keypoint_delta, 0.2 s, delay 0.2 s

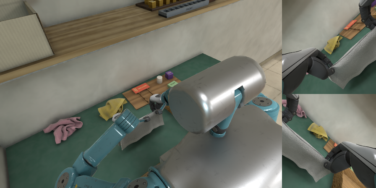R 40 666 610, -3 100 4, -56 -5 83, 5, tips 16 41 122, 22 61 125, 5 62 124. L -127 664 498, -3 100 4, 55 5 -83, 5, tips 18 -40 122, 21 -61 125, 4 -60 125. Base. Camera 794, -4 66 75, 100 6 0

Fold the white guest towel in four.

R482512527506498494512501485t501512495i499489496m500496498 L482512527505498492511501484t499487495i500511496m500505498 B500500500
